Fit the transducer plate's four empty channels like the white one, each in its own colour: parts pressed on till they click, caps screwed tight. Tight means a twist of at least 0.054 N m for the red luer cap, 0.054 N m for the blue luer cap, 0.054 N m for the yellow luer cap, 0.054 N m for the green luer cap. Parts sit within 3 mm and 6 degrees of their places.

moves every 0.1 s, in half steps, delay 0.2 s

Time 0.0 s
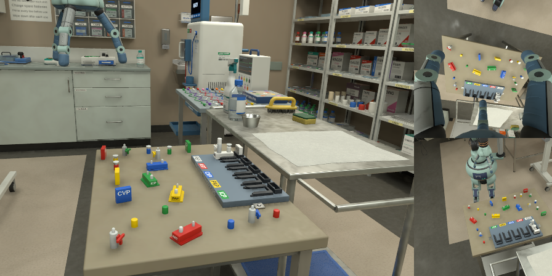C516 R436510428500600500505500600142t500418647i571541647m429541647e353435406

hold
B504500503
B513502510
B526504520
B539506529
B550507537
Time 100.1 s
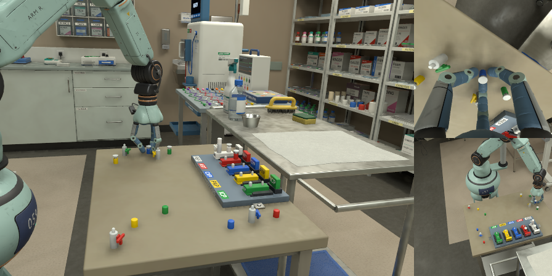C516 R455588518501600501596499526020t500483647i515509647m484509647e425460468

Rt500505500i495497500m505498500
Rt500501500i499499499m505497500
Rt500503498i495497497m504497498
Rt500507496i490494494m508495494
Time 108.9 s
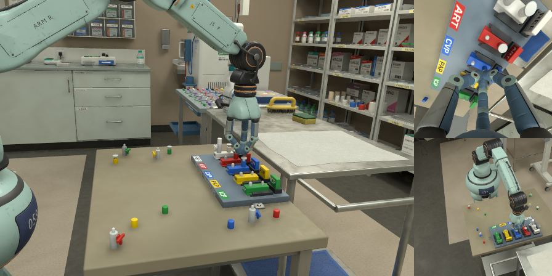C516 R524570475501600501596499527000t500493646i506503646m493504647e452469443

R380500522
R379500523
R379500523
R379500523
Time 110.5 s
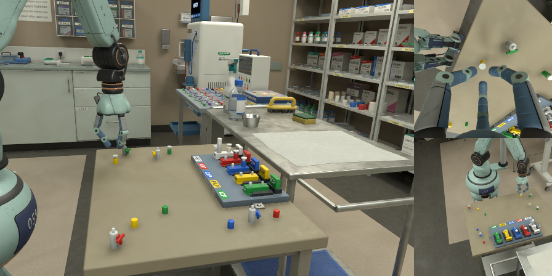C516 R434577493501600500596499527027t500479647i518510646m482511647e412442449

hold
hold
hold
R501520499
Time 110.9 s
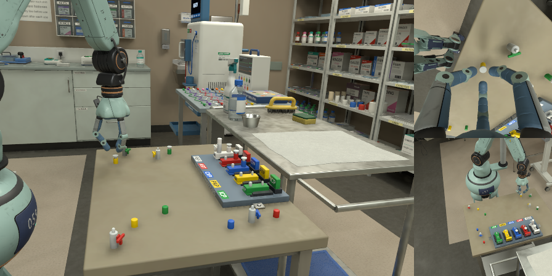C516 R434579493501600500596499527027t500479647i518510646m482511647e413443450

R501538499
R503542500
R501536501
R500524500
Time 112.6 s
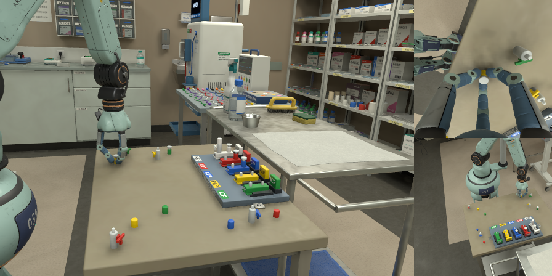C516 R434588493501600500596499527011t500487647i513508647m489506648e417448457

Rt500509496i488493493m512493493
hold
hold
R501480499
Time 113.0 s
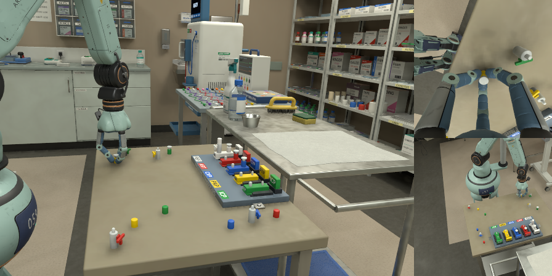C516 R434588493501600500596499527009t500488646i512507646m490505646e417448457

R507458496500504500500
R533440488500526500500
R564436481500548500500
R594454472500562500500
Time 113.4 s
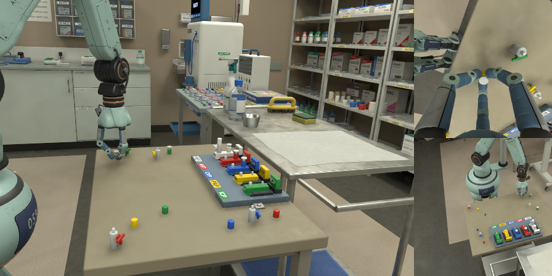C516 R435584492501600500597499525009t500488646i512507646m490505646e415446454

R611478464499570501500
R619496460499572501500
R619500460500570500500
R620502458499570499500
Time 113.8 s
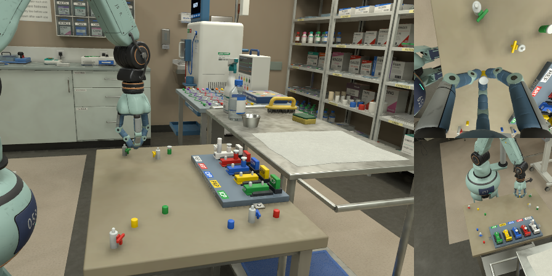C516 R453574486500600500599500483009t500488646i512507646m490505646e419443445

R619502460499570499500
R617502461499572499500
R619502460499572499500
R617502461499570499500
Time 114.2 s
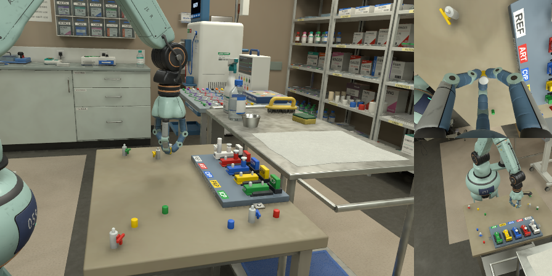C516 R478574477499600500576501436009t500488646i512507646m490505646e430448443

R620502461499570499500
R617502461499570499500
R616502460500570497500m512495494
R609502464500564497500
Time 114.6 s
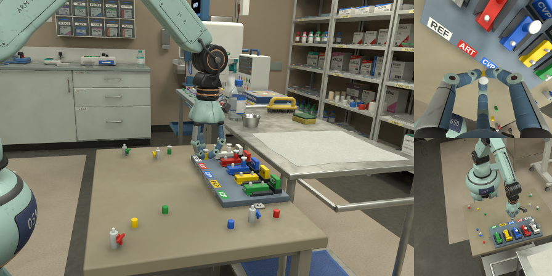C516 R504574468499600500532500405009t500488646i512507646m490505646e443457440

R597504469499556499500
R566510479499540499500
R536518488499522499500
R513514496500508497500
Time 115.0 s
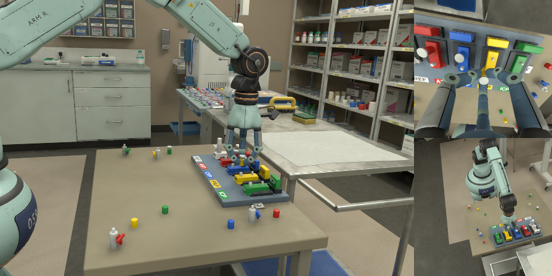C516 R527574460499600500485500401009t500489646i512507646m490506646e455470437

hold
hold
hold
hold
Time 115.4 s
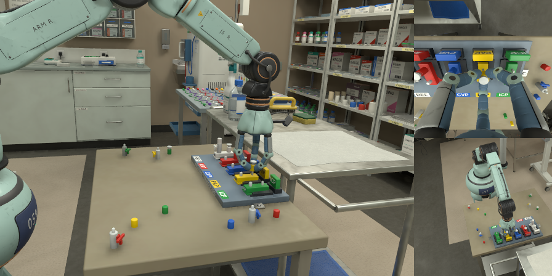C516 R532577459500600500475500403009t500489646i512507646m490506646e458474437

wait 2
R501500501502500496500
R501502501503500492500
R501500501503500492500
R500500500
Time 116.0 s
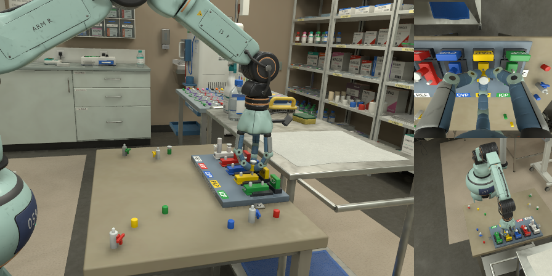C516 R532577459501600500475500403009t500489646i512507646m490506646e458474437

R500504500
R500506500
R500508500i488494494m511493494
R497508500
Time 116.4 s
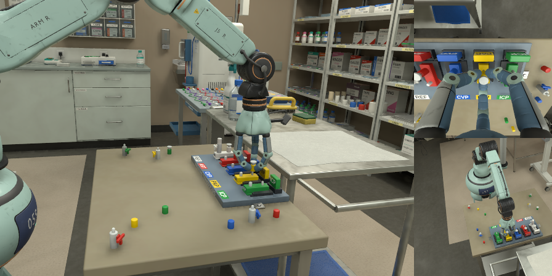C516 R532577459505600501475503403009t500489646i512507646m490506646e457472436

R499506499
R500502500
hold
hold
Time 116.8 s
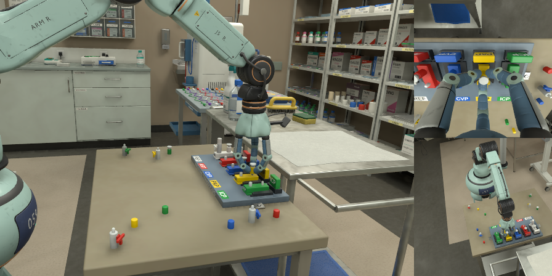C516 R532579459505600501475503403009t500488646i512507646m490505646e457473436

R500504500t500509495i487493492m513494492
R500506500501500501500t500507497i490495495m510495495
Rt500502499i497498498m504498498
Rt500499500i501500500m499501500
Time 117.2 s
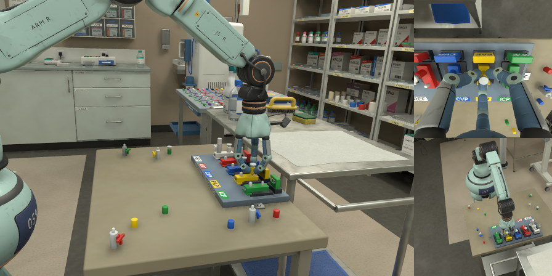C516 R532579459505600501475503403009t500489646i512507646m490505646e457473437

R500500500t500497500i503501500m497502500
Rt500495500i504502500m496502500
hold
Rt500497500i501501500m496502500
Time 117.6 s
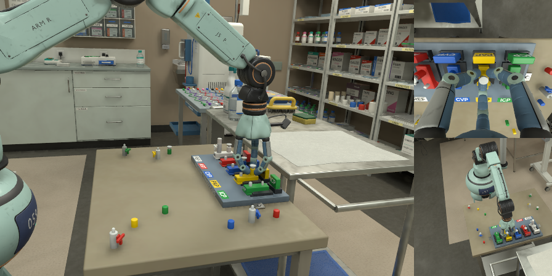C516 R532580459504600502475503403013t500487646i513508646m488506647e458473436

Rt500498500
R500498500i500500501
R501484499497500503500
R503468500496500507500t500504500i497498500m504499500
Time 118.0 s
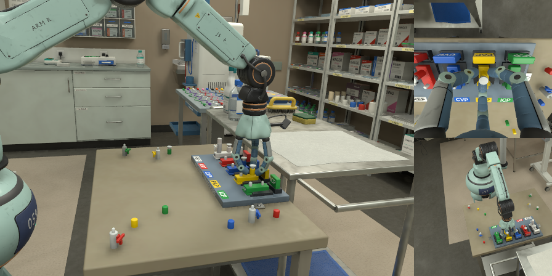C516 R532580459504600502475503403021t500482646i516510646m484508647e458473436

R503468500496500507500t500503499i497498498m504498498
R501478499497500506500t500503500i497498500m504499500
R500490500t500503499i496497498m504498498
R500496500t500501501i499499501m501500501
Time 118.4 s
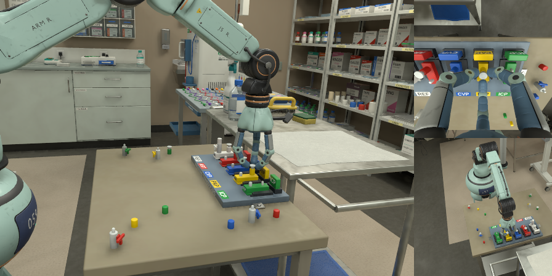C516 R532575459501600500475500403017t500484646i514508646m486508646e457473437

Rt500503499i496498498m504498498
Rt500503501i498499501m502499501
Rt500504501i497498501m502498501
Rt500503500m502499501
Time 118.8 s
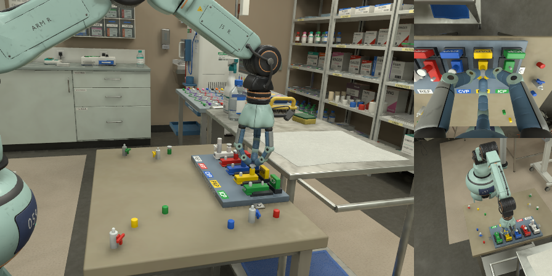C516 R532573459499600499475499403011t500486646i511507646m489507646e457473437

Rt500505500i496498500m503498500
Rt500505500i495497500m504498500
Rt500505500i495497500m504498500
R500502500m504497500
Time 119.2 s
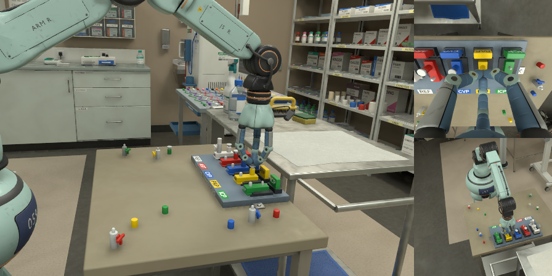C516 R532573459500600499475499403003t500491646i508505647m491505646e457473437

R500506500t500505497i494496496m505497497
R500512500t500506497i493496496m506496497
R500520500i493496496
R500524500t500508497i491495495m507496496
